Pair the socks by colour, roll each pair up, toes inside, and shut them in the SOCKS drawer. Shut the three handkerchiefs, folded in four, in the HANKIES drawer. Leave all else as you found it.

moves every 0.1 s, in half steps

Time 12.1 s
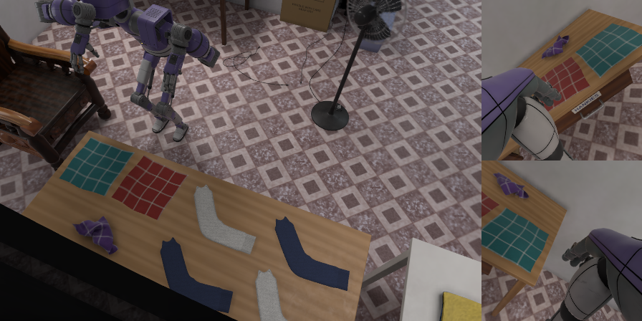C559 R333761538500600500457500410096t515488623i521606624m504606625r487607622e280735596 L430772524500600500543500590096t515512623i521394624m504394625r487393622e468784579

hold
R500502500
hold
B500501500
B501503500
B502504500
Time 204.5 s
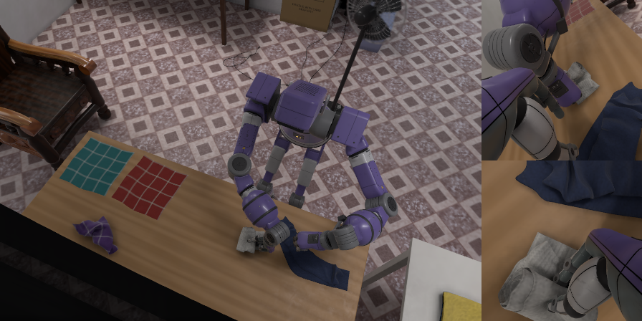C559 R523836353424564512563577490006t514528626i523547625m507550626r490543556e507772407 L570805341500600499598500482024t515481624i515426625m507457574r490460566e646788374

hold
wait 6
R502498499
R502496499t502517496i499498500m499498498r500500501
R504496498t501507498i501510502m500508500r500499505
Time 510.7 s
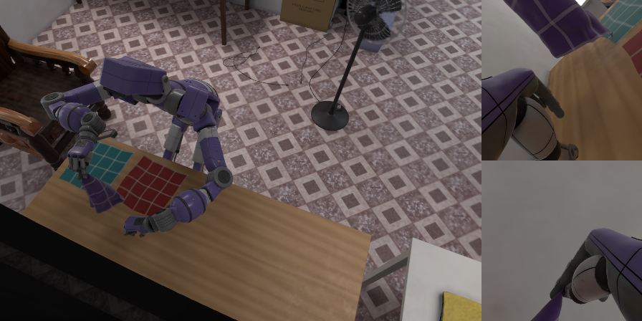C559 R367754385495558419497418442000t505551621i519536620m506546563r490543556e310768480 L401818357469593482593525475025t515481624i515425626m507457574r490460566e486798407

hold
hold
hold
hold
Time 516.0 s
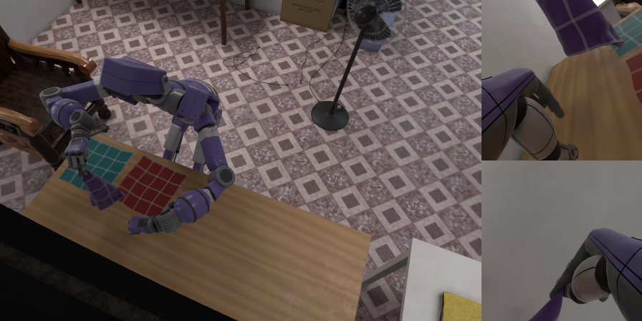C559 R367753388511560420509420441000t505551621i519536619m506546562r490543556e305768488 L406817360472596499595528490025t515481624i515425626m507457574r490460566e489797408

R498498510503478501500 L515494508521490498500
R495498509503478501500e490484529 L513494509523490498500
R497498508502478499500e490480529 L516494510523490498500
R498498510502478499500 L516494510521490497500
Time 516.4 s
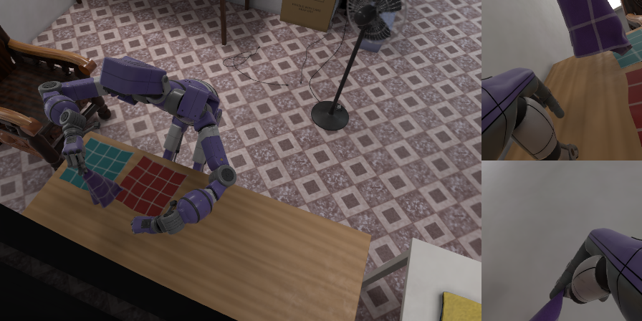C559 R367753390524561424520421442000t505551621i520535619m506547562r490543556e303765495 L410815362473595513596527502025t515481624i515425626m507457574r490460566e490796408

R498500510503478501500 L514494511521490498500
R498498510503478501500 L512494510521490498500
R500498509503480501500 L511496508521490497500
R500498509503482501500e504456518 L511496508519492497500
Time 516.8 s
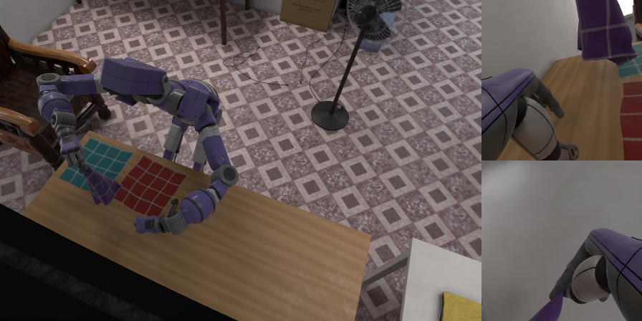C559 R368753393535562430530422445000t505552621i520534618m506547562r490543556e302758500 L413814365473593526596524514025t515481624i515425626m507457574r490460566e492796409

R496498506502484499500e502476513 L511496508517492498500
R498498505502484499500 L508496507517492498500
R500498504503484501500 L506496508517492498500
R503500505503482501500 L507496510518492500500
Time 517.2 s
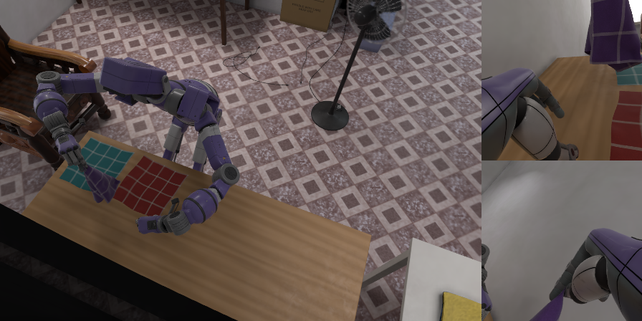C559 R367752394543563436536423448000t505552621i520534618m506547562r490543556e302759500 L414813367472589536595521523025t515481624i515425626m507457574r490460566e494795409

R502500508503480501500 L508496512520492499500
R503498510503478501500 L508496512521490501500
R503498510501478502500 L508496512521488506500
R502498508501480502500 L509496513520488508500
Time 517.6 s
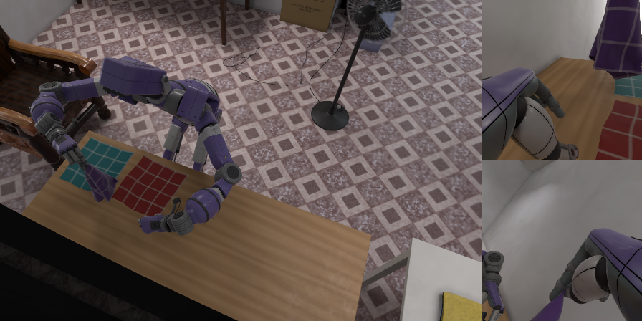C559 R368752397552565444545424453000t505552621i520533618m506547562r490543556e303768495 L416812370467582547593518533025t515481624i515425626m507457574r490460566e496796411

R502498508501480502500 L509496513519488506500
R502498508501480502500e506510484 L509498513519488506500
R501500506503482501500 L506496513520488508500e525500515
R501498506503482501500i502491494 L507496514520488508500
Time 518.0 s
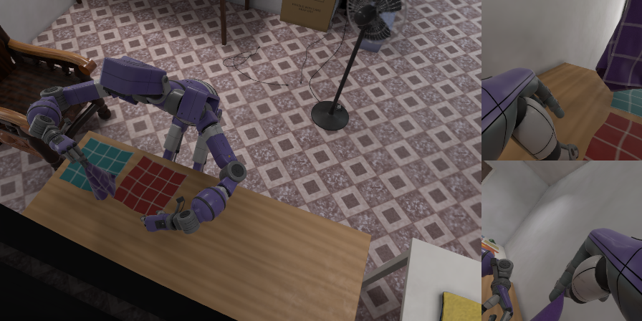C559 R369751399558566453552425459000t505552621i520532617m506547562r490543556e304771491 L417811373458572555588517544025t515481624i515425626m507457574r490460566e502797414

R502498508501480502500 L507496514520488508500
R504500507501480502500 L507498514520488508500
R503498505501482502500 L506498513520488508500
R504498507501482502500 L504498513520488508500
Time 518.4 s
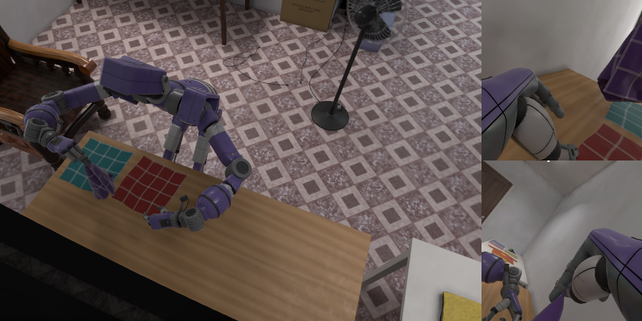C559 R369751401564567462558426467000t505552620i520532617m506547562r490543556e306772486 L418809377449561560583515554025t515481624i515425626m507457574r490460566e507798418

R502498508501480502500 L505498515520488508500
R501500506504480503500e516508470 L505498515519488506500
R504498507504480503500 L503496516520488508500
R504500507501482502500e518510469 L503496516520488508500
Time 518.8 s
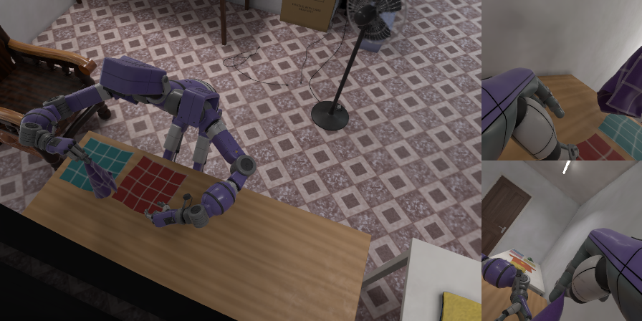C559 R370751403568569473564427475000t505552620i520532617m506547562r490543556e309774480 L419808380440549563576511564025t515481624i515425626m507457574r490460566e512798422

R504498507501480502500e522512467 L502498517520488508500
R503500505501480502500 L502498517520488508500
R503498505501482502500 L502498517520488508500
R504496507501484502500 L502498517519490506500
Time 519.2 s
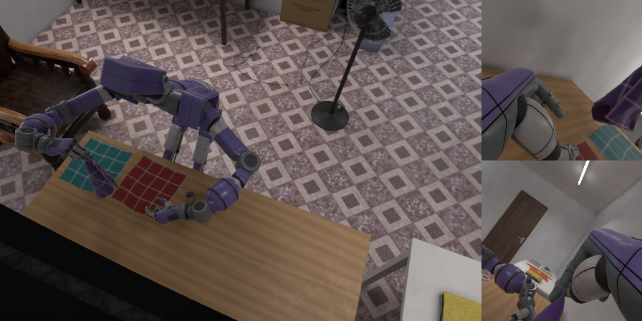C559 R371751405570569483568428485000t505553620i520531617m506547562r490543556e313775474 L419807384431535564569505572025t515481624i515425626m507457574r490460566e517797427

R504498507501484502500 L501498515516490506500
R504500505501486502500e518502478 L499498512513492505500
R504500503501490502500 L499500507508494503500
L500500504505498502500
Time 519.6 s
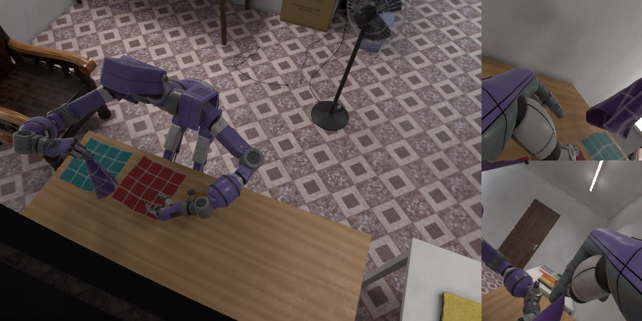C559 R372750406570570490570429491000t505553620i520531617m506547562r490543556e317774470 L419806387426527562565500576025t515481624i515425626m507457574r490460566e520796430

hold
L500500500500500500500
hold
hold
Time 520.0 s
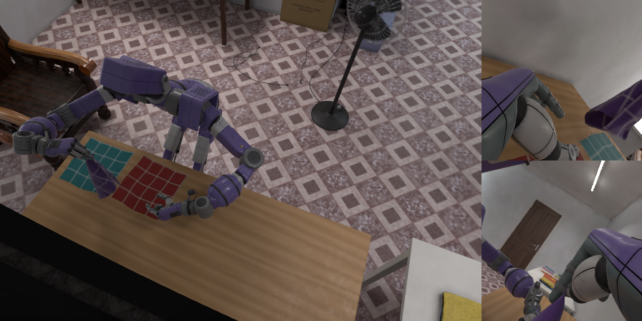C559 R371750406570570491570429492000t505553620i520531617m506547562r490543556e317774470 L419806387426526562564500576025t515481624i515425626m507457574r490460566e520796430

hold
hold
hold
hold
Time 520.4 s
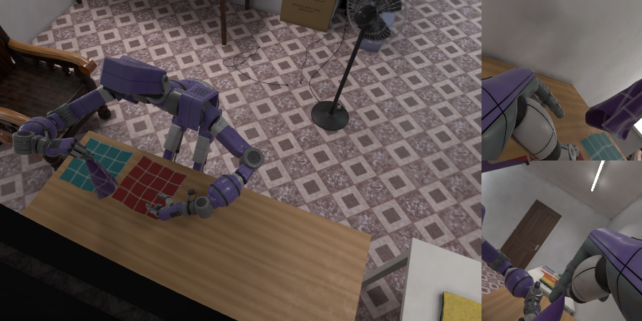C559 R371750406570570491570429492000t505553620i520531617m506547562r490543556e317774470 L419806387426526562564500576025t515481624i515425626m507457574r490460566e520796430

hold
hold
hold
hold
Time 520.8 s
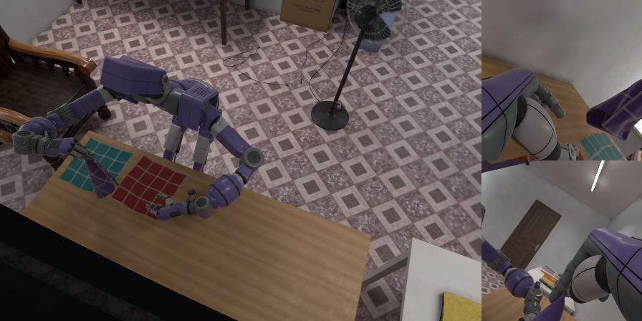C559 R371750406570570491570429492000t505553620i520531617m506547562r490543556e317774470 L419806387426526562564500576025t515481624i515425626m507457574r490460566e520796430

Rt512517492i501494496 L487496502501500502500t500497500i500504500
Rt512514495i500497499 L472492502t500495500i500507500
Rt512511497i500499500 L458490505501500502500t500495500i500507500
Rt511509498i500500499 L448490508502500504500t500496500i500505499
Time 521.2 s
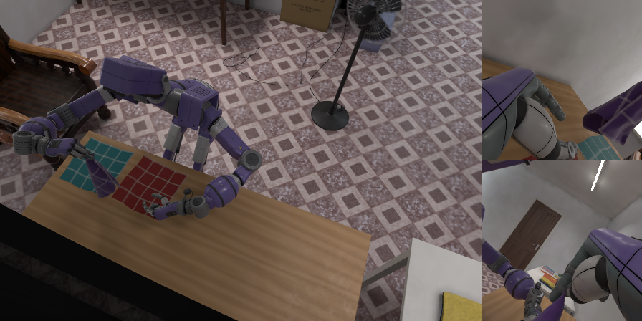C559 R371750406570570491570429492000t504552620i520533618m506547562r490543556e317774470 L413805387426525563565500576018t515477624i515431626m507457574r490460566e518798428

Rt511508498i500499500 L442490513503500505500t500496500
Rt512508498i500501501 L439492516504498505500t500496500
Ri500503501 L437494522504498505500t500498499i500504499e472510480
Rt512507499 L438496524502500504500t500499500i500501500
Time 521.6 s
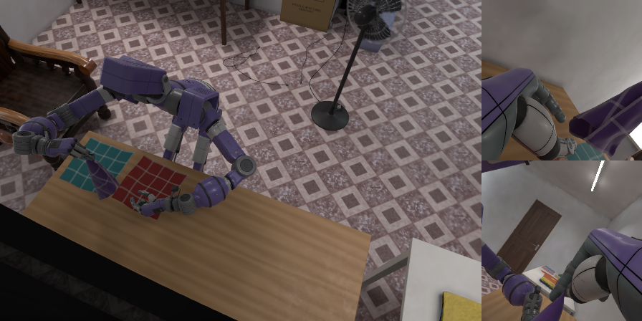C559 R371750406570570491570429492000t504552621i520534619m506547562r490543556e317774470 L400803391425520563564500577012t515473624i515435625m507457574r490460566e511802423

L442498526502500504500t500497500i500501500
L443500528504500503500t501492499i501505499m500500498r500500498
Ri500501500 L451504531t500499500i500499500m499500500r500500501
Rt512507498 L458508532i499498501r500500501
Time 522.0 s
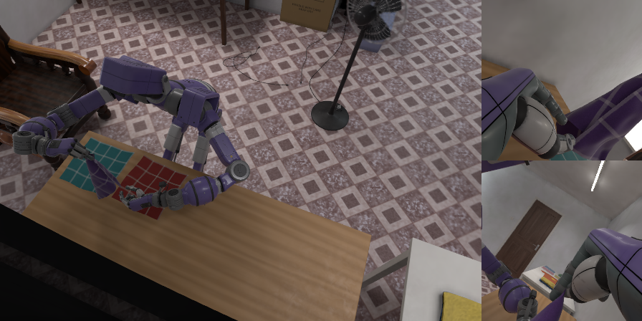C559 R371750406570570491570429492000t504551621i520535619m506547562r490543556e317774470 L388803397425518564565500576006t516468624i516438624m506457573r490460565e505804420

L469508528t499504501m500500501
L479506521
Rt511506499 L490504512
hold
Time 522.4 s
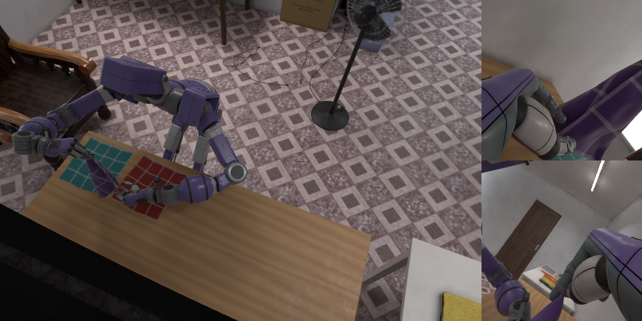C559 R371750406570570491570429492000t505552620i520534619m506547562r490543556e317774470 L383804402425518564565500576011t515472625i515434626m506457574r490460566e503805419

L500500500
hold
hold
hold
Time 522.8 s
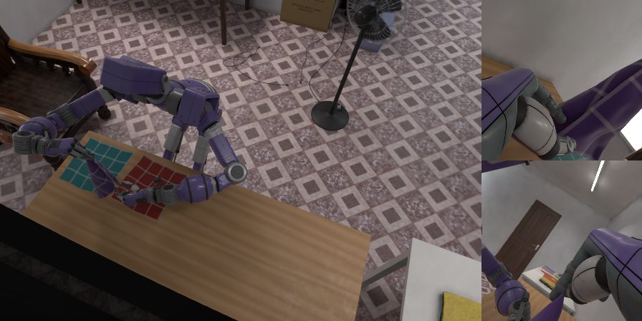C559 R371750406570570491570429492000t505552620i520534619m506547562r490543556e317774470 L383804402425518564565500576011t515472625i515434626m507457574r490460566e503805419

hold
hold
hold
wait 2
L498500501
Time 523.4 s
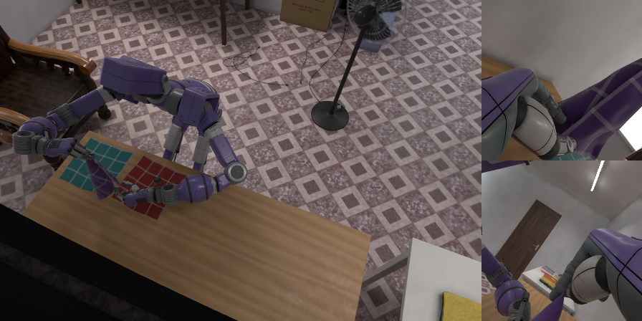C559 R371750406570570491570429492000t505552620i520534619m506547562r490543556e317774470 L383804402425518564565500576011t515472625i515434626m507457574r490460566e503805419

L492502506
L486504512
L484506512499500503500
L485506514e495496494
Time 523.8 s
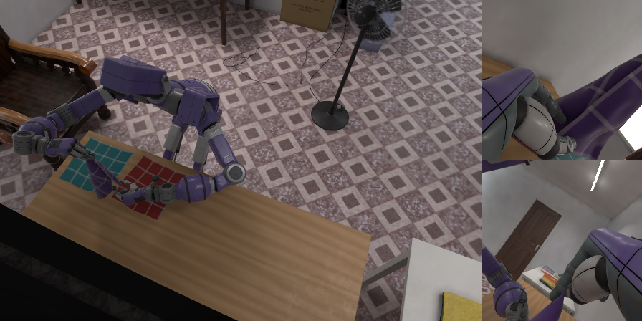C559 R371750406570570491570429492000t505552620i520534619m506547562r490543556e317774470 L380805404425517564565501576011t515472625i515434626m507457574r490460566e501806418

L485506514e494492492
L486502512e492496493
L491502509e496500495
Le499500498
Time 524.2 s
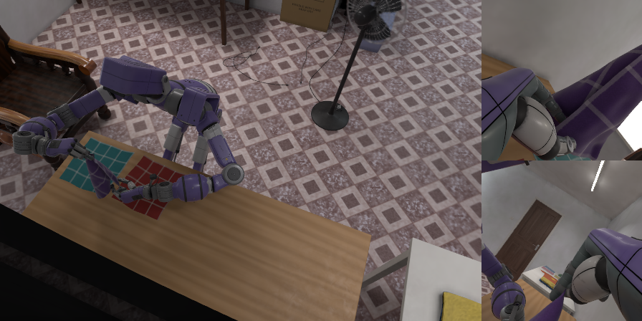C559 R371750406570570491570429492000t505552620i520534619m506547562r490543556e317774470 L377806406425517564565501576011t515472625i515434626m507457574r490460566e500805417

hold
hold
hold
hold
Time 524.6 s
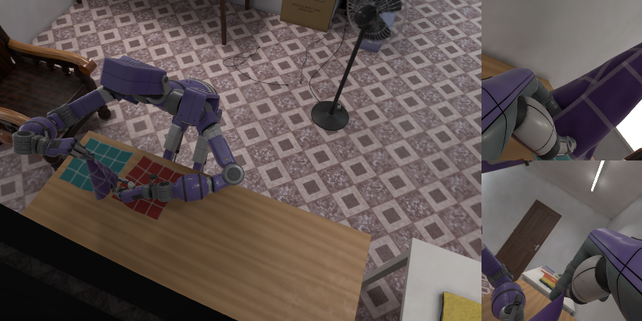C559 R371750406570570491570429492000t505552620i520534619m506547562r490543556e317774470 L377806406425517564565501576011t515472625i515434626m507457574r490460566e500805417

hold
hold
Lt500496500i500504500
Lt500493500i501506500
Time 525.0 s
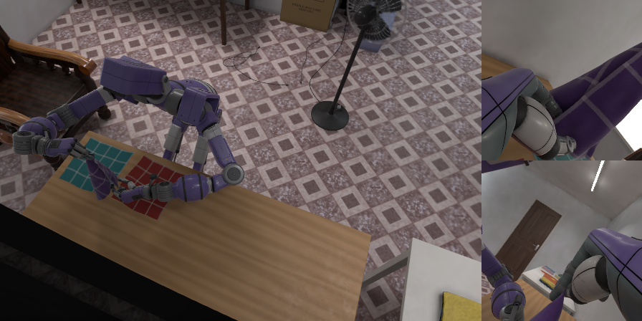C559 R371750406570570491570429492000t505552620i520534619m506547562r490543556e317774470 L377806406425517563565501576010t515471625i515435626m507457574r490460566e500805417

Li501506500
Lt500494500i501506500
Lt500495500i500506500
Lt500495500i500506500
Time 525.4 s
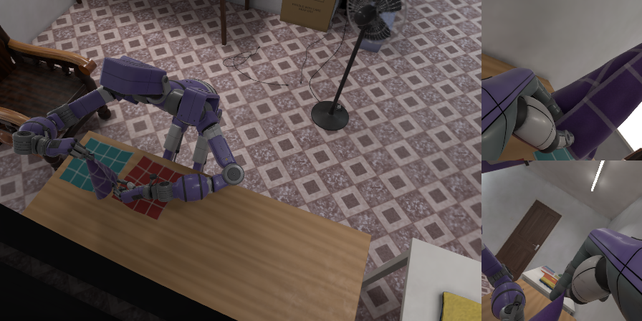C559 R371750406570570491570429492000t505552620i520534619m506547562r490543556e317774470 L377806406425517563565501576000t515463625i516443626m506457574r490460566e500805417

Lt500495500i501506500
Lt500495500i501506499
Lt500493499i501507498
hold
